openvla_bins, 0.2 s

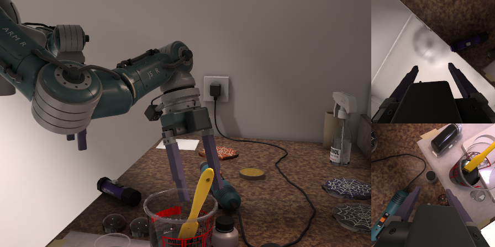R 27 113 675, 22 97 -4, -76 14 -63, 68. L -252 38 898, 0 97 24, 53 21 -82, 80. Camera 359, 0 -97 -24

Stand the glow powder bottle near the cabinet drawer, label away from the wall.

140 131 124 116 179 134 217 128 128 128 128 128 128 255
